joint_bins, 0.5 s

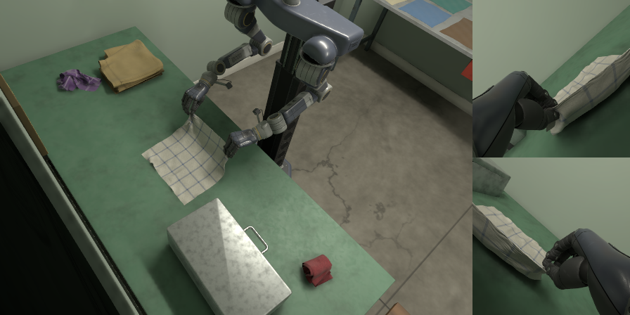R joints -6 -35 2 121 34 -22 -36, 383 -126 905, 49 16 -86, 81 27 52, 0, tips 16 50 120, 23 55 125, 3 55 124, -13 52 122, -28 54 110. L joints 15 -36 -9 121 45 -30 -57, 383 129 905, 50 -15 -86, -82 26 -52, 0, tips 14 -42 125, 22 -50 126, 4 -49 125, -13 -47 122, -28 -49 109. Torso joints 636. Base. Camera 986 754 2041, -43 -41 -80, -77 63 10

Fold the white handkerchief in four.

163 175 98 144 68 46 180 0 128 128 128 128 128 128 128 128 128 128 128 128 128 128 128 168 168 80 145 41 62 210 0 128 128 128 128 128 128 128 128 128 128 128 128 128 128 128 128 128 128 128
